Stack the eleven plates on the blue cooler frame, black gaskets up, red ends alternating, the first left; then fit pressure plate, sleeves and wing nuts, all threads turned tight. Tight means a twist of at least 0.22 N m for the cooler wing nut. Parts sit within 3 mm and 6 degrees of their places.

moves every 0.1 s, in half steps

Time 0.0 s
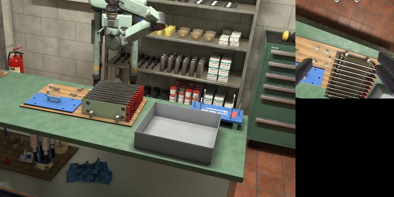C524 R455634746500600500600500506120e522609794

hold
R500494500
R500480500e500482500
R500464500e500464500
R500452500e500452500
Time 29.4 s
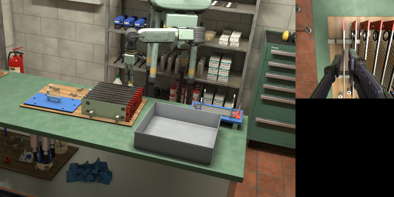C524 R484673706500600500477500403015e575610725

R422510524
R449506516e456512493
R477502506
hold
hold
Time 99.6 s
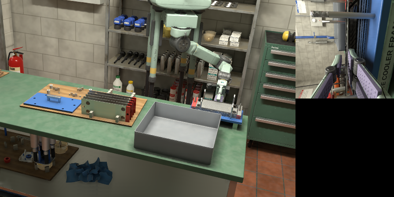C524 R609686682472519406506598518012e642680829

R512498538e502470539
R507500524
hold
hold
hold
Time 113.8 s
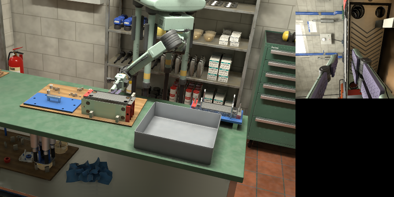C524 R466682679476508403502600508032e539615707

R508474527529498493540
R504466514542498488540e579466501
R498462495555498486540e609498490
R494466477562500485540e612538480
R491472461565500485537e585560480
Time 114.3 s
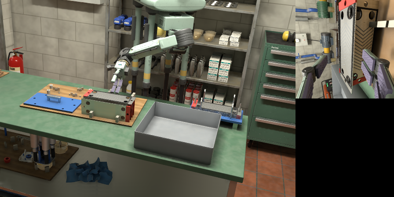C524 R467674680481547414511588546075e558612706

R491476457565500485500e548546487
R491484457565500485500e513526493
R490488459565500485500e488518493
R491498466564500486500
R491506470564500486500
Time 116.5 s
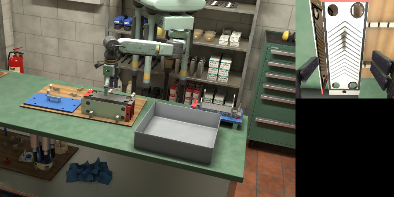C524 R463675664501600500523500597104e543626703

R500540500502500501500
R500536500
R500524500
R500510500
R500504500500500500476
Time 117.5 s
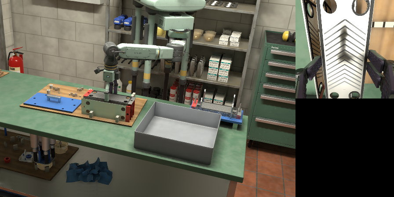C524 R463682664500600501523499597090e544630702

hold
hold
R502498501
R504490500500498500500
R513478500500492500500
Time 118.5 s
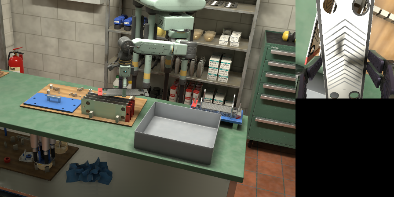C524 R483674665500600500480500598089e562624703

R615480505501428498500
R615482505503428499500
R612482503503430499500
R612482503501430498500
R616482503501428498500
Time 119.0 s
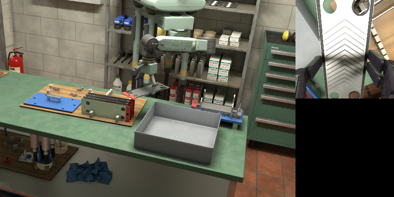C524 R512669666500600500426500567089e588619710

R614482504500430500500
R616482503500428500500e583488548
R612486503501430498500
R614490504501430498500
R612494503501430498500
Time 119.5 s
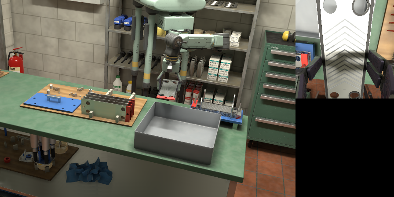C524 R542666667500600500401500510089e609616723

R614498504500428500500
R612500503500430500500
R614500504501430498500
R614498504501432498500
R614498504500430500500
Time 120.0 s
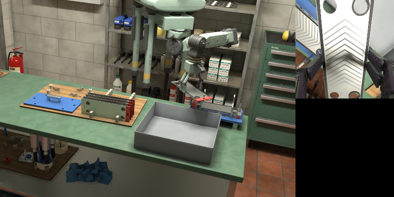C524 R571665668500600500414501450089e623612738

R614500502500428500500
R614502504500430500500
R612506503501432498500
R605510503501434498500
R588518501499446497500
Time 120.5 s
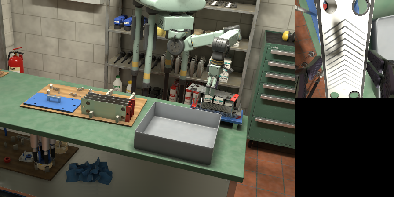C524 R599667669500600501459501409089e631611751

R564524502498460499500
R536526501500478500500
R513520500
R502510501
hold
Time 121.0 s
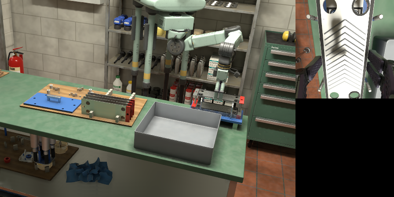C524 R606672669500600501471501404089e633613755

R500500500
hold
hold
R500504500498498499500
R497510501497498501500
R497520501e508518502
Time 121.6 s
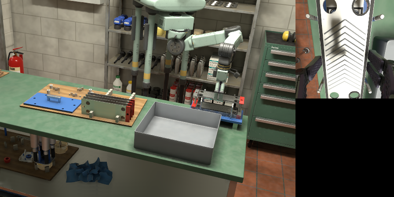C524 R606673669501600500472500404089e634613755

R500526500
R500534500
R500536500
R500544500
R500546500
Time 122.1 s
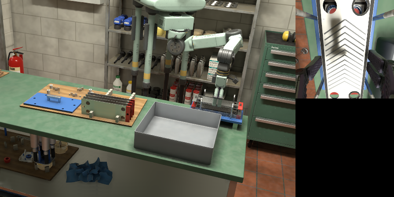C524 R605682669500600500472500404089e635618754

R500538500
R500524500
R498512499
R500502500500500500515
R500500500
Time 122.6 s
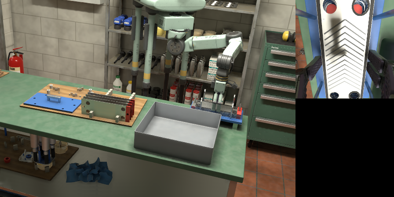C524 R605688669500600500472500404090e636621754

hold
hold
hold
hold
R500498500
R500484500
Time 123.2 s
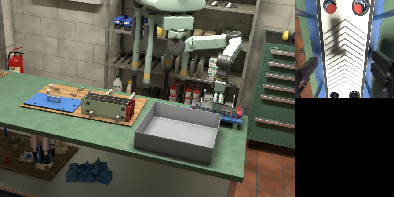C524 R605688669500600500472500404104e636621754

R500464500
R497434501
R488416501
R462418500500498500500
R430436499500498500460e480478478
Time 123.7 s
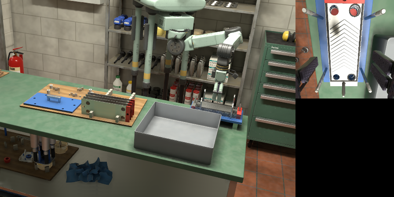C524 R602672669500600499473499404104e633613754

R397462498500500500460e477488463
R374482499500500500460e473506445
R358494499500498500460e467514435
R358500499502498501460e456510429
R360502498502498501460e444494430
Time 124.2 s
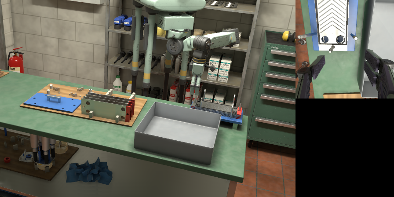C524 R570667669500600499474499403076e625613740

R360500500500500500460e436488432
R355502500499500502460
R356502498499498502460
R360506498500498500466e417504431
R356508498e409528424
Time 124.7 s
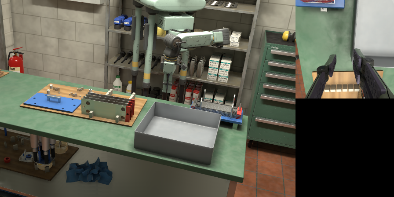C524 R534667668501600499475500403030e606611722

R358514499e403530431
R359516498499498502500
R360516500
R358516499499498502500
R363516498
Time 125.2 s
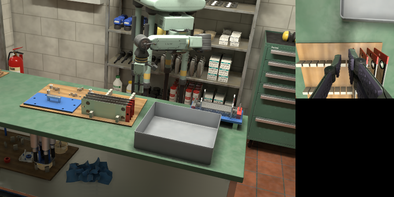C524 R497671668501600500476500403015e578615708

R363516498499498502500
R377514498
R390514498
R417510499
R446506499
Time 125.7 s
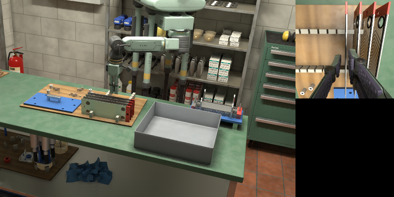C524 R469675668501600500477500403015e550619704

R477502497
R495500497
R501500498
hold
R500502500
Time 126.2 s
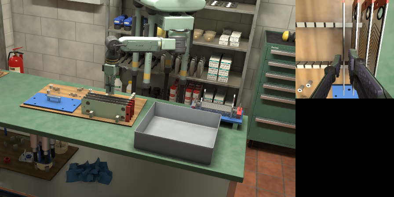C524 R464675668500600500477500403015e547619704

R502512501
R501524503
R501534503
R499538502
R500532500
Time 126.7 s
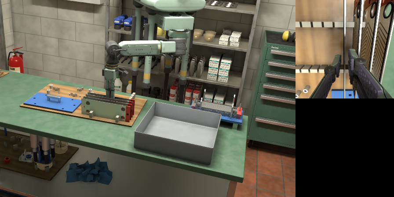C524 R464682668500600500477500403015e548622704

R500522500
hold
R500504500502500501485
hold
hold
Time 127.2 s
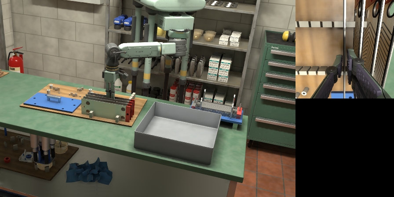C524 R464684668500600500477500403005e548623703

hold
hold
hold
hold
hold
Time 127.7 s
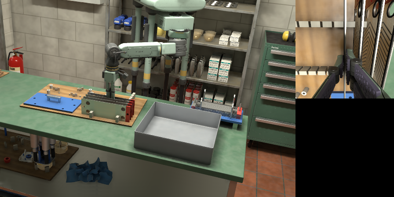C524 R464684668500600500477500403003e548623703

R500498500
R500484500
R500462500
R500430500
R502406501
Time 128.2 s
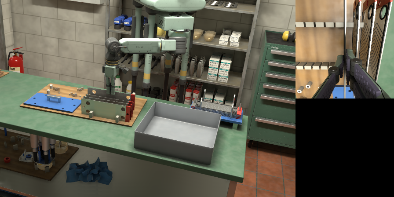C524 R464674668499600500477500403003e547620704

R514400503498510499500
R530410503496522498500
R557430503492540498500e555470507
R579446505491554500500
R591460508489562499500
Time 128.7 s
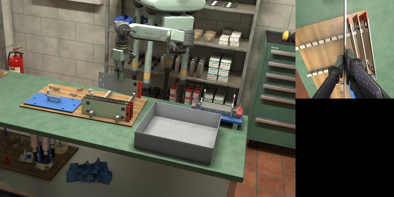C524 R477655669499600494448495415003e557610707

R597464509486568497500
R596468508484568496500
R598468507480568494500
R598468507480568491500
R596466508478568491500
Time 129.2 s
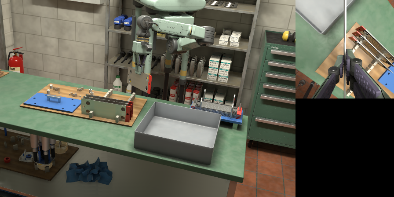C524 R502647671496598479408488462003e585607713

R595466505477566488500
R593468500475564487500e593516542
R594468489473564483500
R590468480474562481500
R588470470470560480500
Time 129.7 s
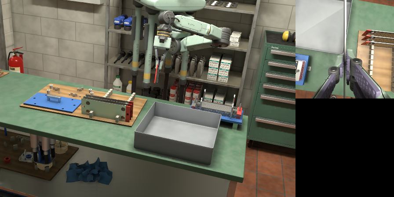C524 R526639669491591460402498519003e609610725

R591474465468560479500
R597484463467558476500
R598492464467554473500
R604502467464552470500
R610510472462552469500
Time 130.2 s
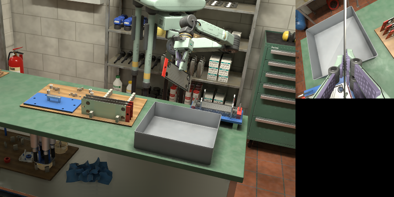C524 R551636660485579440426532559003e628622740

R612522485463550467500
R616530494461548463500
R614536506459544462500e555604610
R612542514458542460500e543616620
R609550526457540457500
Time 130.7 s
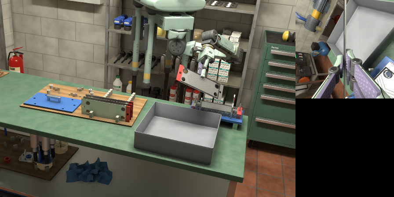C524 R581645661480559422469572562003e644647767

R598554536459536458500
R593556547457530461500
R586560552456526468500
R574564557458518478500
R564566559461510488500
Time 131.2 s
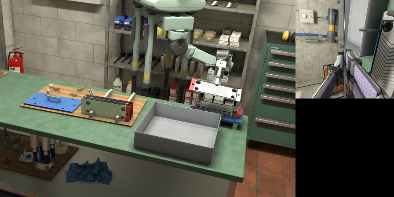C524 R601659672475536410502593536003e639680804

R548562550469504495500
R533556536479502498500
R517544518488502498500
R508528506
hold
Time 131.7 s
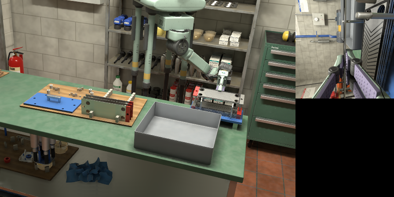C524 R609672680473519406506598518003e623699819

R500504500
hold
hold
R498502499
R498506499497500501500
R498512499
